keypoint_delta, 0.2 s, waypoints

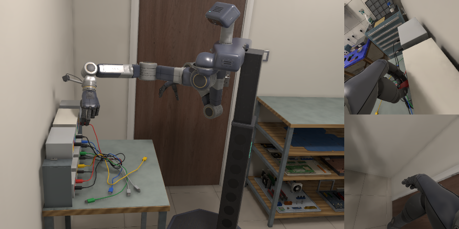R 33 700 2129, 0 100 0, -95 0 30, 96, tips 15 -12 123, 21 106 124, 4 106 125, -13 107 122, -28 104 102. L -345 616 1437, -11 99 -4, -36 0 93, 11, tips 13 -35 124, 23 -61 125, 6 -61 125, -10 -41 59, -21 -41 54. Base. Camera 834, 3 36 93, 100 -8 0

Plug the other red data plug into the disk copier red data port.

R500500500500500500500500500 L495500500504501490496501510t503473489i498512495m499515493r500499498l500500499 B500500500
